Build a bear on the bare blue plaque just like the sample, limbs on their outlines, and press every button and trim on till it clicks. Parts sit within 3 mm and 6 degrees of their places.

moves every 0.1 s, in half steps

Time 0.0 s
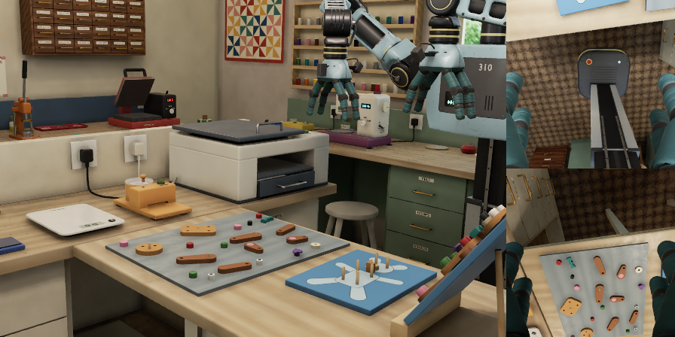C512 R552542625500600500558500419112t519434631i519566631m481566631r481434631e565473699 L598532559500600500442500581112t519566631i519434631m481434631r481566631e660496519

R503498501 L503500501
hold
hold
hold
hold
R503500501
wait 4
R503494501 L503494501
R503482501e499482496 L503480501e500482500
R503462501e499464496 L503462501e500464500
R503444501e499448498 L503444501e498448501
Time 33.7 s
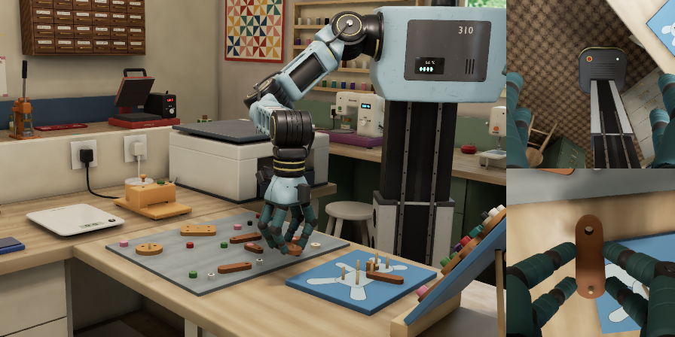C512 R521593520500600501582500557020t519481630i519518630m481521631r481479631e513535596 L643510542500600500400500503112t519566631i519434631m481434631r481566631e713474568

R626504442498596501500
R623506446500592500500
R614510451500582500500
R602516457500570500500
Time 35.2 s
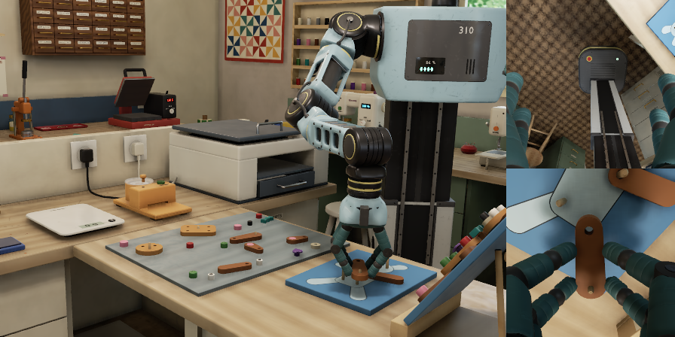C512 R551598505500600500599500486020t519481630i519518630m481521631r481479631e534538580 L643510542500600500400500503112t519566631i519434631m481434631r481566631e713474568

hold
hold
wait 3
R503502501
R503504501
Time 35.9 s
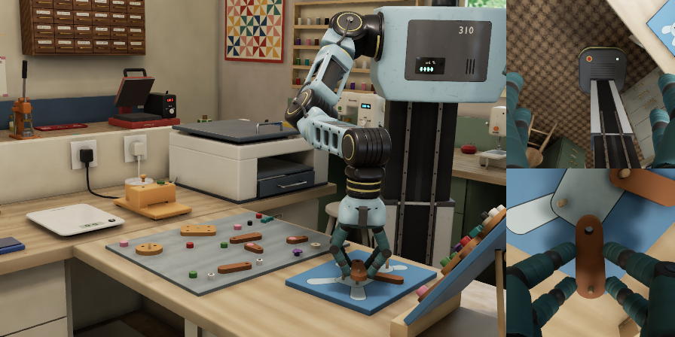C512 R551598505500600500599500485020t519481630i519518630m481521631r481479631e534539580 L643510542500600500400500503112t519566631i519434631m481434631r481566631e713474568

R503506501
R501508502
R501510502
R501510502
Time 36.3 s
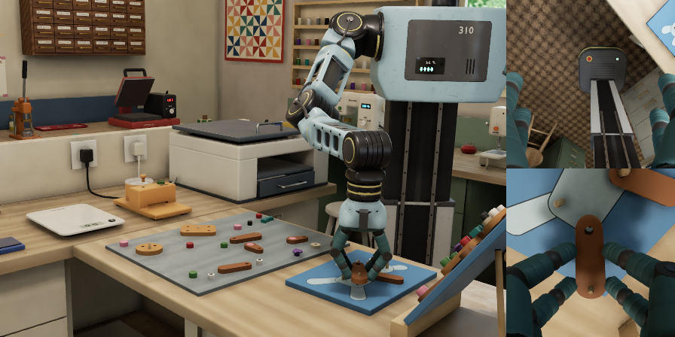C512 R551600505500600500599500485020t519481630i519518630m481521631r481479631e535539580 L643510542500600500400500503112t519566631i519434631m481434631r481566631e713474568

R501510504
R499512504
R499512504
R499512503
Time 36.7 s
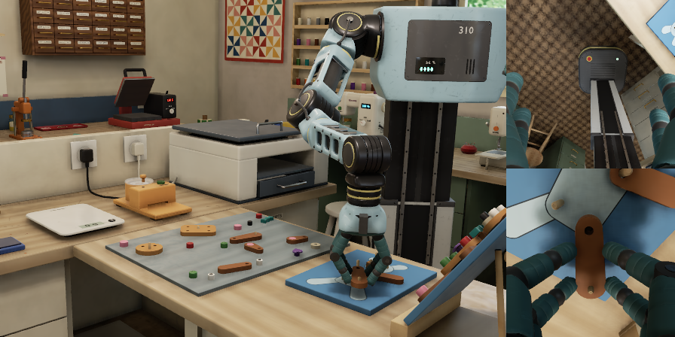C512 R551602505500600500599500485020t519481630i519518630m481521631r481479631e535539580 L643510542500600500400500503112t519566631i519434631m481434631r481566631e713474568

R501512502
R501512502
R501512502
R501512504
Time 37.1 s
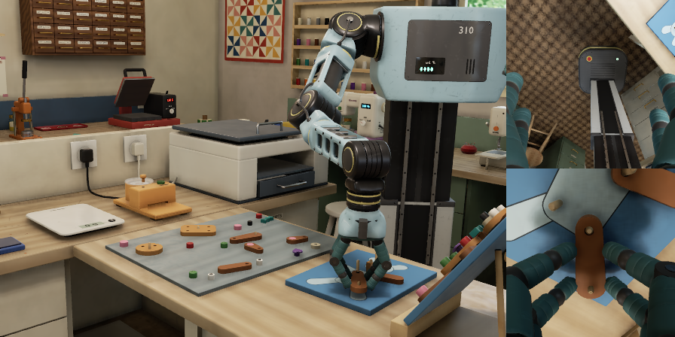C512 R551604505500600500599500485020t519481630i519518630m481521631r481479631e536539580 L643510542500600500400500503112t519566631i519434631m481434631r481566631e713474568

R501512504
R501512504
R501512502
R499510503
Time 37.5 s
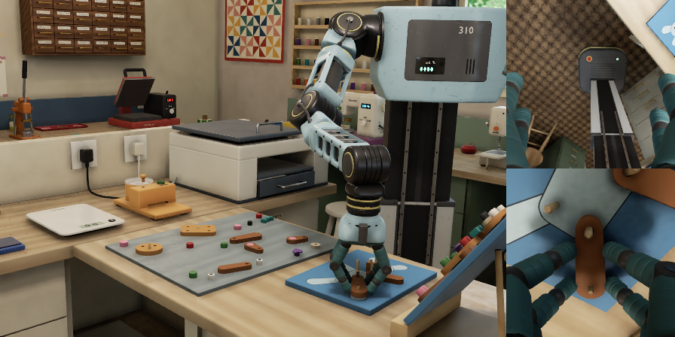C512 R551606505500600500599500485020t519481630i519518630m481521631r481479631e537539580 L643510542500600500400500503112t519566631i519434631m481434631r481566631e713474568

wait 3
Rt500503499i500494498m500491497r500509497
Rt500501499i500498499m500497499r500503499
Rt500499500i500501500m500501500r500499500
Rt500498500i500502500m500502500r500498500
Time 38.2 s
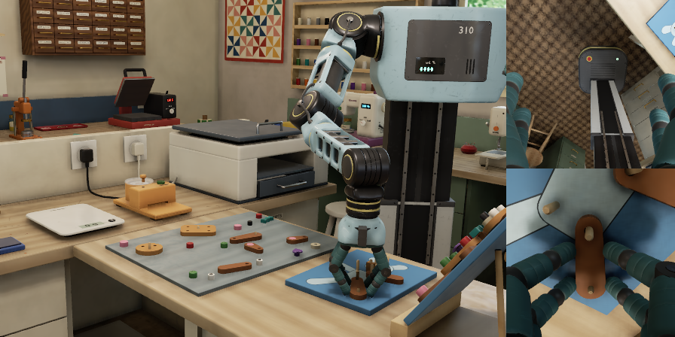C512 R551607505500600500599500485022t519480630i519518630m481521631r481479631e537539579 L643510542500600500400500503112t519566631i519434631m481434631r481566631e713474568

R501496502
R501478502
R498456505500496500500
R479436512500478500500i500502500
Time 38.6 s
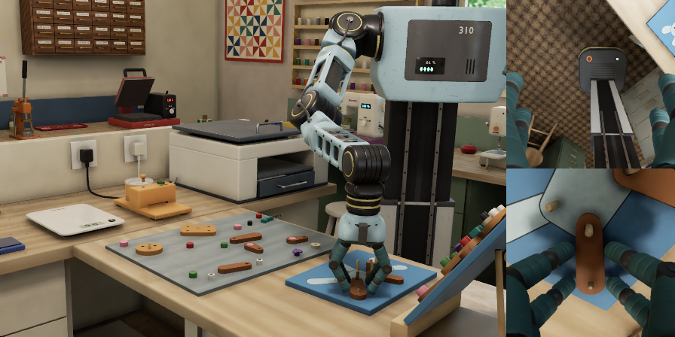C512 R551604505500600500599500485025t519479630i519520630m481523631r481477631e536539580 L643510542500600500400500503112t519566631i519434631m481434631r481566631e713474568

R459428521500456500500t500499501i500503501m500501500r500499500
R437438531500434500500t500498501i500503501
R424454538500420500500
R417472540502410499500
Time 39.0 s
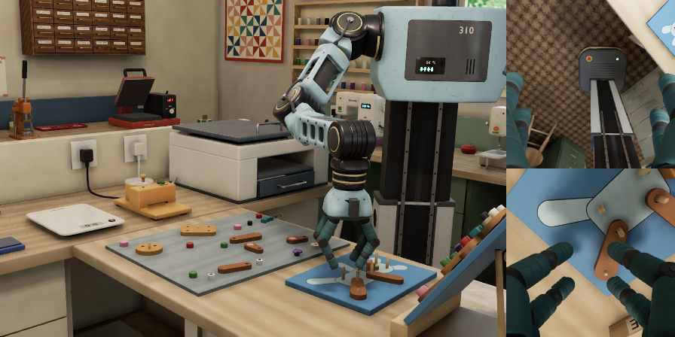C512 R543595509500600500599500515029t519477631i519522631m481523631r481477631e526537584 L643510542500600500400500503112t519566631i519434631m481434631r481566631e713474568

R414484539502408499500t500499500i500501500
R414490539502406499500
R415494541500406500500i500501500
R415496541500406500500
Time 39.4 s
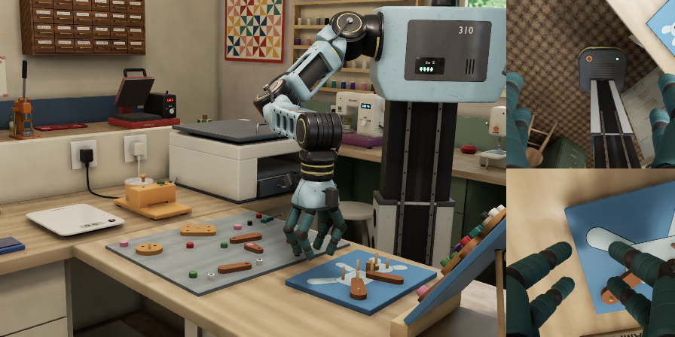C512 R529593515500600500579500561031t519476631i519523631m481524631r481476631e515534590 L643510542500600500400500503112t519566631i519434631m481434631r481566631e713474568

R415498541500406500500
R415500541500406500500
R416500538500406500500e462478537
R416502538500406500500
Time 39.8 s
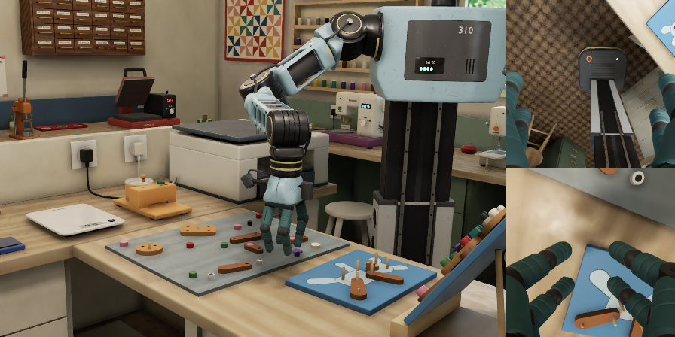C512 R516593521500600500538500592031t519476631i519523631m481524631r481476631e507529597 L643510542500600500400500503112t519566631i519434631m481434631r481566631e713474568

R417504540500406500500
R416506538500408500500
R420510539500410500500
R425518535498420501500
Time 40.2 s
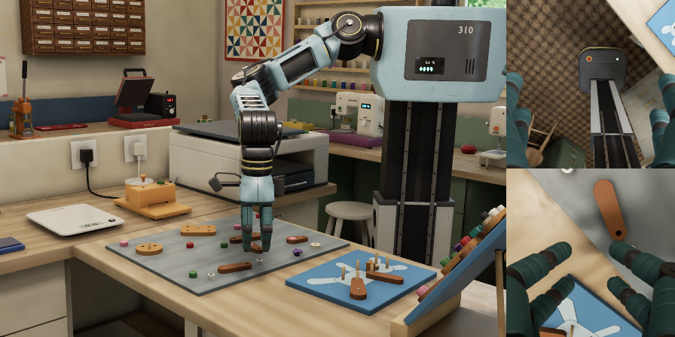C512 R502594527500600500489500599031t519476631i519523631m481524631r481476631e502525603 L643510542500600500400500503112t519566631i519434631m481434631r481566631e713474568

R435526532498432501500
R451532524499452503500
R466532517501470502500
R483524510
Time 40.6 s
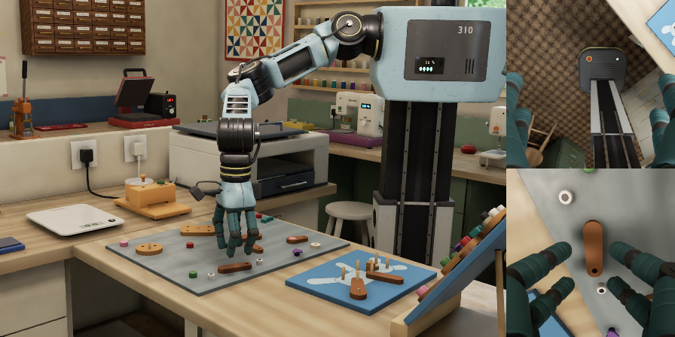C512 R493599531500600500459500591031t519476631i519523631m481524631r481476631e501524605 L643510542500600500400500503112t519566631i519434631m481434631r481566631e713474568

hold
hold
hold
hold
hold
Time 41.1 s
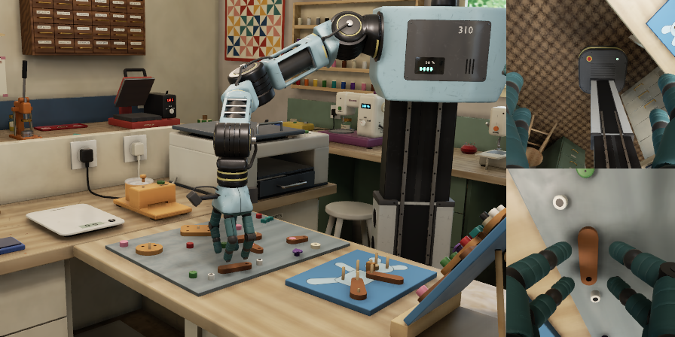C512 R492601531500600500457500590031t519476631i519523631m481524631r481476631e501524605 L643510542500600500400500503112t519566631i519434631m481434631r481566631e713474568

hold
hold
R505498502
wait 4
R502508499
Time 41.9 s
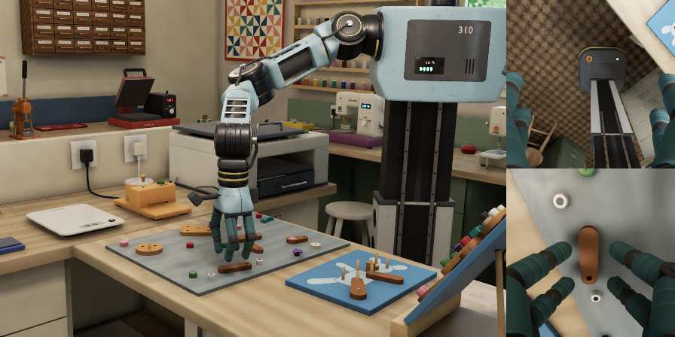C512 R493601531500600500457500590031t519476631i519523631m481524631r481476631e501524605 L643510542500600500400500503112t519566631i519434631m481434631r481566631e713474568

R502518499
R502530499
R502534499
R504532501
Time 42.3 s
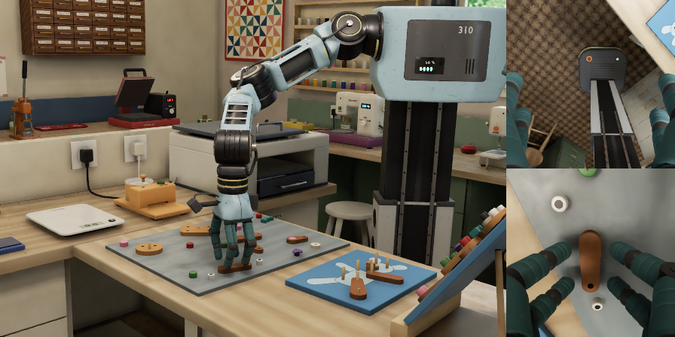C512 R492605531500600500457500590031t519476631i519523631m481524631r481476631e502526604 L643510542500600500400500503112t519566631i519434631m481434631r481566631e713474568

R503524501
R503514503
hold
hold
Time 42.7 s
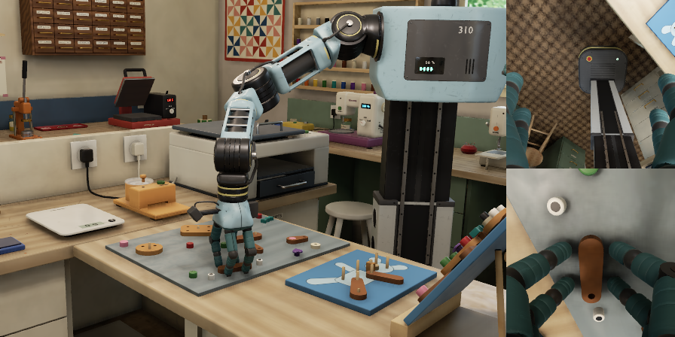C512 R493608531500600500457500590031t519476631i519523631m481524631r481476631e504528603 L643510542500600500400500503112t519566631i519434631m481434631r481566631e713474568

hold
Rt500506500i500495500m500495500r500505500
Rt500501500i500498500m500498500r500502500
Rt500505498i500493498m500493498r500507498
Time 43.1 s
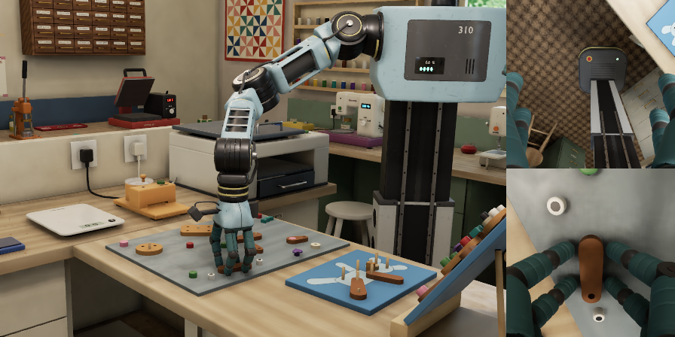C512 R493608531500600500457500590026t519479631i519521631m481521631r481479631e504528603 L643510542500600500400500503112t519566631i519434631m481434631r481566631e713474568

Rt500508498i500488497m500488497r500512497
Ri500489497m500489497r500511497
hold
R503498501
hold
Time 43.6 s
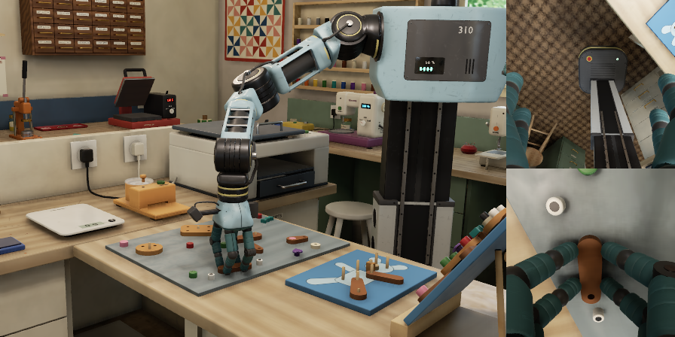C512 R493608531500600500457500590018t519482630i519517630m481516630r481484630e504528603 L643510542500600500400500503112t519566631i519434631m481434631r481566631e713474568

hold
R503476503
R508452504498504501500
R530426506498522501500
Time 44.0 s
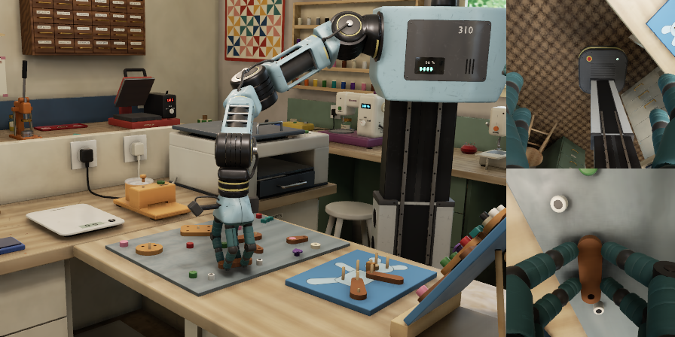C512 R493604531500600500458500591018t519482630i519517630m481516630r481484630e503527604 L643510542500600500400500503112t519566631i519434631m481434631r481566631e713474568

R560414508499542498500
R591426512499566498500
R615446512499582498500
R626472515502592499500
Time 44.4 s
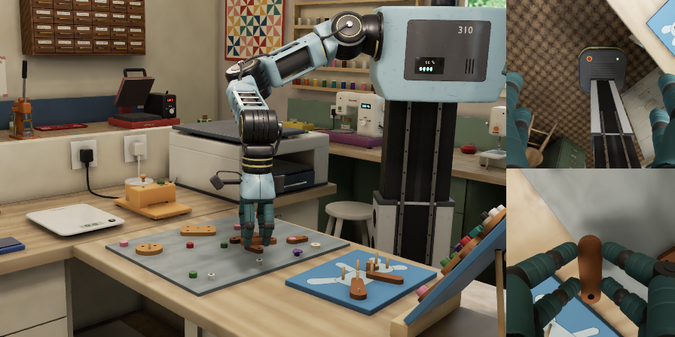C512 R507593532500600499491501600018t519482630i519517630m481516630r481484630e499523608 L643510542500600500400500503112t519566631i519434631m481434631r481566631e713474568

R633486514501598497500
R633494514501600497500
R633498514499598498500
R631502515499598498500e541554483
